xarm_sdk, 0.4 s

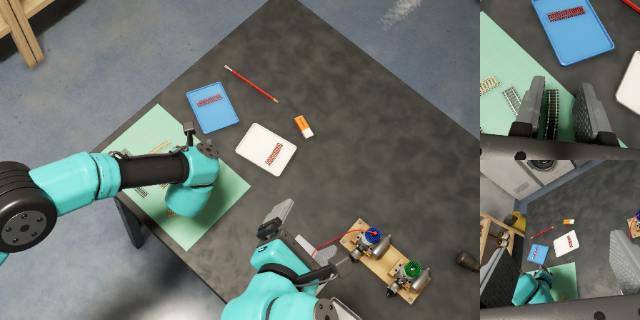R 660 -266 408, 91 7 -40, -10 -91 -40, 94. L 819 38 56, 73 35 -59, 45 -89 2, 32. Camera 376 -253 1234, 37 15 -92, 54 -84 8
right.set_servo_cartesian([660.2, -266.0, 407.7, -135.1, -55.5, -45.9])
right.set_gripper_position(850)
left.set_servo_cartesian([819.3, 37.9, 56.1, 178.5, -54.0, 27.7])
left.set_gripper_position(287)

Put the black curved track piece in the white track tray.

right.set_servo_cartesian([660.2, -266.2, 407.6, -135.1, -55.5, -45.9])
left.set_servo_cartesian([814.0, 34.3, 51.6, 180.4, -53.1, 29.9])
